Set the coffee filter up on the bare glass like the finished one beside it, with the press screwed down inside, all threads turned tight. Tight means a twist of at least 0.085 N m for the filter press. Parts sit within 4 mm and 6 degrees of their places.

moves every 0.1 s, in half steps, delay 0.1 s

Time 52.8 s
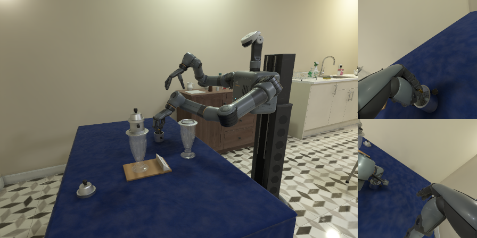C516 R494540606500600500402500480096t517487622i529606624m506607625r482607621e553537683 L469594541492600500578506562000t516460624i524444625m506444624r486457556e561561493

L502498501496400498500
L504502500496424498500
L504508500
L503514499498508499500
L502510496500554500500e512518427
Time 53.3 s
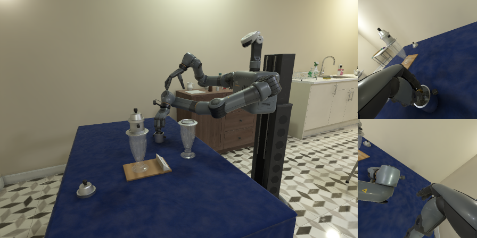C516 R494540606500600500402500480096t517487622i529606624m506607625r482607621e553537683 L469595541494600494528508596000t516460624i524444625m506444624r486457556e554558517

L503508499501588498500e524520388
L503508499499606497500e536514379
L503508499499616497500e544506381
L504508500501618498500e546494391
L504508500501616498500
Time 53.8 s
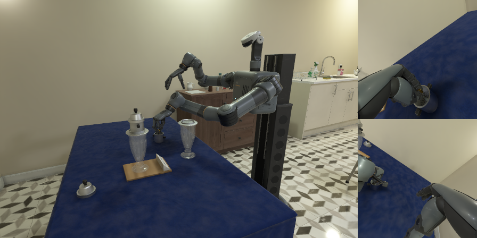C516 R494539606500600500402500479096t517487622i529606624m506607625r482607621e553537683 L469595541492600500591508541000t516460624i524444625m506444624r486457556e561561493

L504506500501612498500t509464481i498524488m500517491
L503506499501606498500
L503506499501598498500
L501506498501592498500
L499506497501588498500
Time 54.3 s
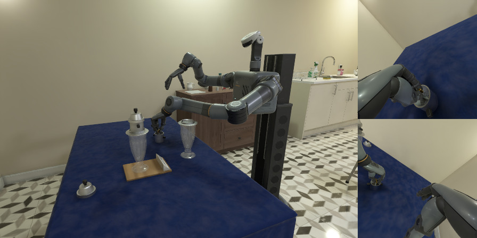C516 R494539606500600500402500480096t517487622i529606623m506607625r482607621e553537683 L470595542497600506580506440000t517460624i524444625m506444624r486457556e566551477

L499506497501586498500
L500506500501588498500
L502506501503582499500
L502506501503570499500
L504506502501562498500
